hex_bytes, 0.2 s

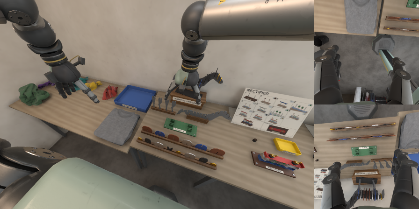R 119 343 368, 0 100 0, -94 0 34, 126, tips 0 -75 145, 23 74 147, 0 74 147, -23 74 147. L -323 304 337, 0 100 0, 94 0 -33, 126, tips 0 76 145, 23 -74 147, 0 -74 147, -23 -74 147. Base. Head 20 46. Camera 763, 0 73 69, 100 0 0

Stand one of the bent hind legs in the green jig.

80B8077FB8008008000008008008008008008008008008008008008007F57F580180080080000080080080080080080080080080080080080095E935973800800
